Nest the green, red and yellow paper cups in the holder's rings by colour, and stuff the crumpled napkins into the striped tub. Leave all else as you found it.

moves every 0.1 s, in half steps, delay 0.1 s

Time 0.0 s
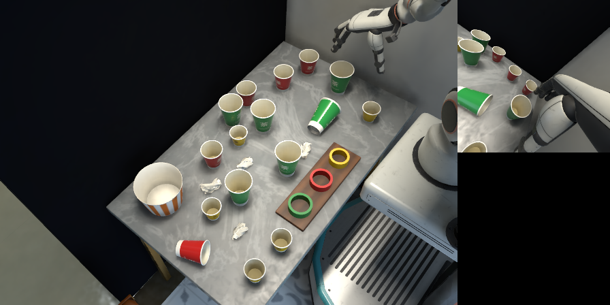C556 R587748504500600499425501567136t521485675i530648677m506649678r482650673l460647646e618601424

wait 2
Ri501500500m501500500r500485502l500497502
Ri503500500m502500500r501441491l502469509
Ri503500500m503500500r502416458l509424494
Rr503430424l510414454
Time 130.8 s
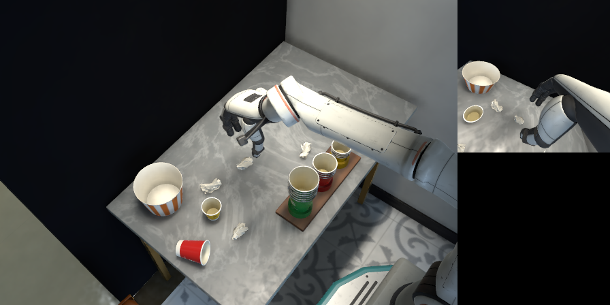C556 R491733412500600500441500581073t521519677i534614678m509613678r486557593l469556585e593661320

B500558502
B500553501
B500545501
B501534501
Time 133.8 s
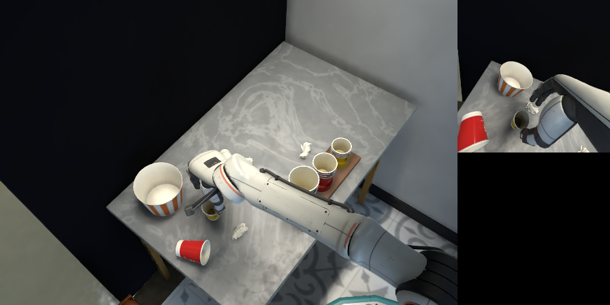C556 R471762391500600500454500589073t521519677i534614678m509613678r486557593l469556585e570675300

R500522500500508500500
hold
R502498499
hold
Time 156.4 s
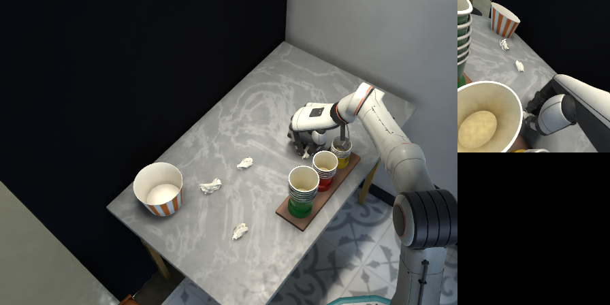C556 R542783442500600500410500543003t521549678i535572678m510575679r486557594l470556585e579685335

R465488485t500508498i498497499m499497499
R436474472t501517496i497494498m499495497r500501497l500500497
R415462466t502524493i497490497m499492495r500500496l501500496
R404458462t502524492i497489496m499490494r500500496
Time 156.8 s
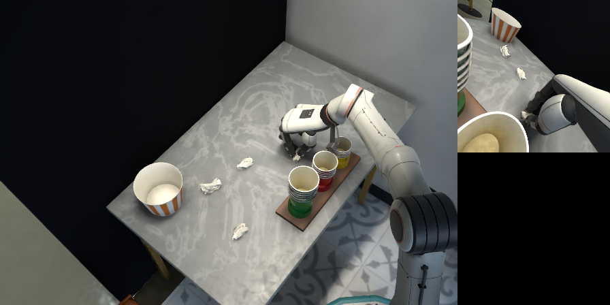C556 R530778438500600500410500543000t521553677i534572679m509574679r486557591l470556582e576683330

R402458459t502522492i497488495r500500496l501501496
R403458461m499490495r500500496
R403458461r500501496l501501497
R403458461t504523492r500501496l500501497
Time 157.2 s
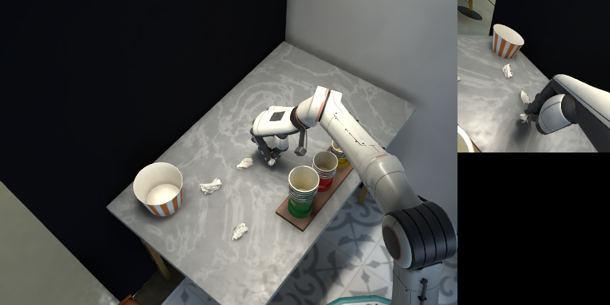C556 R508770430501600500410501544000t519552677i534567677m508573678r486557587l470557578e571681324

R404458459r500501496l500501497
R402458459r500501496l500501497
R403458461r500501496l500501497
R404458462r500501497
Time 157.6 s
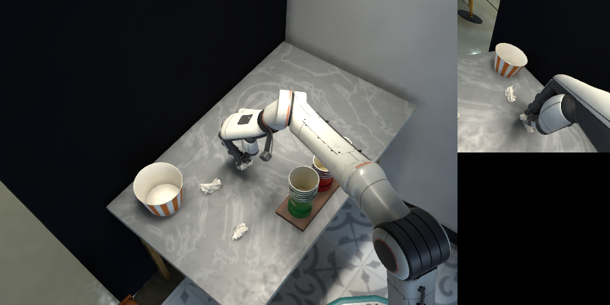C556 R487761421501600500410501544000t519552677i534567677m508573678r486558582l469558574e566680321

R406460461r499502498l500501498
R404460459500498503500
R403458461r499502499
R403458461r500502499
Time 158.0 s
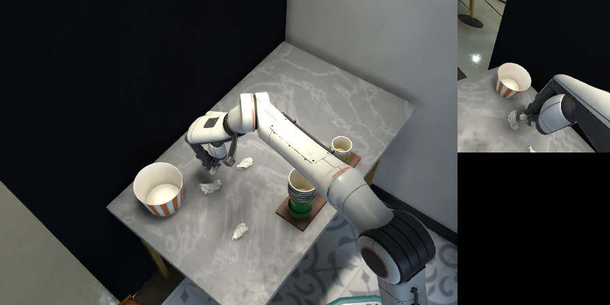C556 R466753413501600500410501543000t519552677i534567677m508573678r485560580l469559572e559682321

R406460461
R403468461
R402486459
R411506464
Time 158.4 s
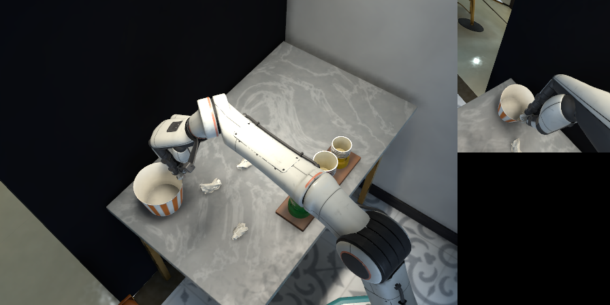C556 R444747405501600500410501543000t519552677i534567677m508573678r486561579l469559572e550686322

R434524474
R465526485
R486514493
hold
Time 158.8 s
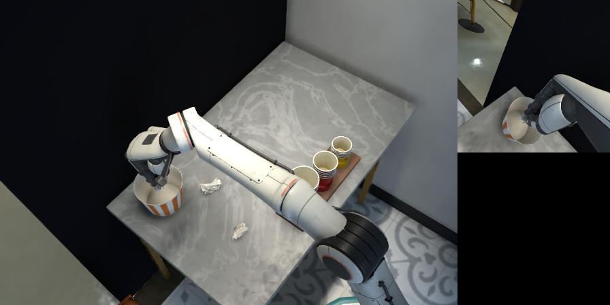C556 R434751401501600500410501543000t519552677i534567677m508573678r486561579l469559572e545688323

hold
hold
hold
hold
R504498502
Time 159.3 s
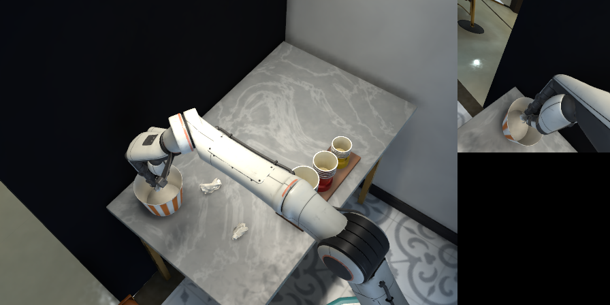C556 R435751401500600500410500543000t519552677i534567677m508573678r486561579l469559572e545688323

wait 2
R503498500
hold
R503500500
R502516499
